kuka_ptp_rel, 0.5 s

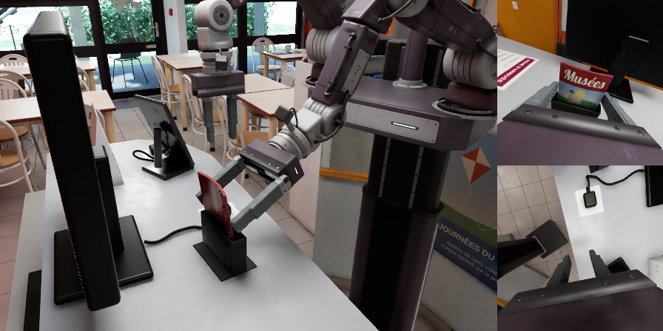R joints 7 30 101 6 48 -81, 450 -214 122, 3 8 -100, 94 -34 0, 43. L joints -23 54 103 20 -41 -10, 645 3 99, 89 -13 -44, -15 -99 -1, 98. Torso joints 924. Camera 1001 427 434, -64 -64 -42, -71 71 -1

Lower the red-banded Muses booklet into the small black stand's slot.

R: PTP_REL {A1 -0.01, A2 -0.08, A3 0.12, A4 0.00, A5 -0.05, A6 0.00}
R: GRIP(42.5)
L: PTP_REL {A1 -0.14, A2 -0.96, A3 1.66, A4 -0.03, A5 -0.71, A6 0.15}
L: GRIP(110.0)
